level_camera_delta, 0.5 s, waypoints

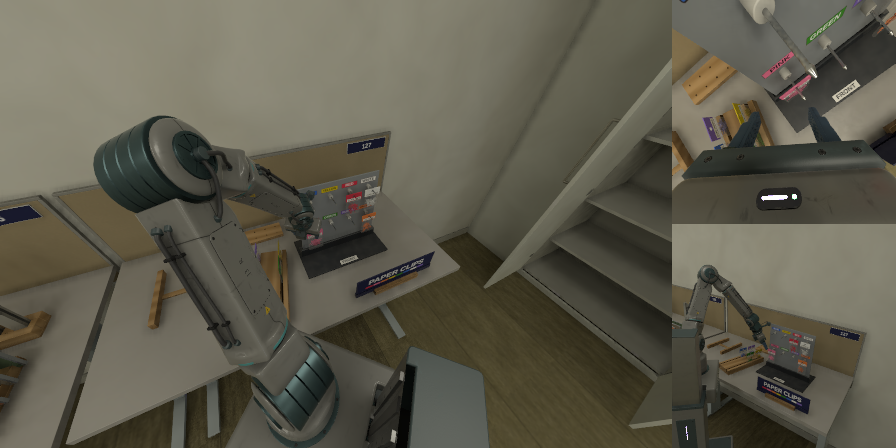R -109 579 574, -3 89 46, 98 11 -14, 69. Base. Head -69 43. Camera 787, 0 68 73, 100 0 0

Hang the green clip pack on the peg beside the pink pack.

R438536471495566500500 B500500500 E501500
